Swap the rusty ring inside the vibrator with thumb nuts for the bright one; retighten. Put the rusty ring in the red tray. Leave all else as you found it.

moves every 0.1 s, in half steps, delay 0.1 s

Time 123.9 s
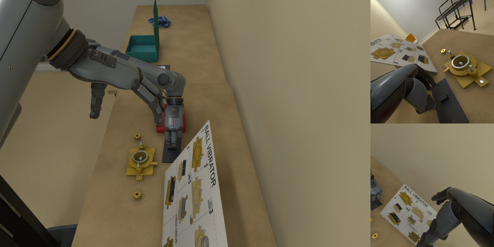C543 R471577343500600500599500513096t517487622i529606623m506607625r482607621e426568263 L485678424500600500495500600032t516477624i526429625m506429625r487460567e404611471

hold
L500500500500500500500
L500504500t500499500i500501500m500501500
L502514500500502500500
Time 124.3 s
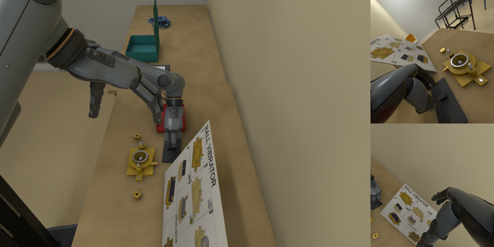C543 R470577344500600500599500513096t517487622i529606623m506607625r482607621e426568263 L484679424500600499495501600032t516477624i526429625m506429625r487460567e404611471

L500526500500504500500
L500532500500506500500
L500536502502506500500t500496500i500502500m500503500
L500534502502504500500t500494500i500504500m500505500
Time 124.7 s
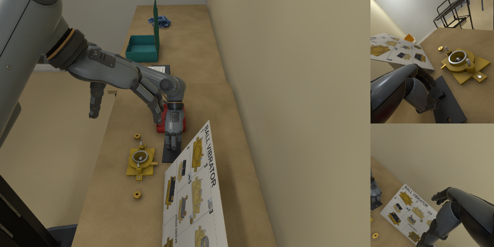C543 R470577344500600500599500513096t517487622i529606623m506607625r482607621e426568263 L485684425500600500498500600030t517476624i526430625m506430625r487460567e405614467

L500526500500504500500t500494500i500505500m500505500
L500514500t500494500i500505500m500505500
Lt500494500i500505500m500505500
Lt500494500i500505500m500505500
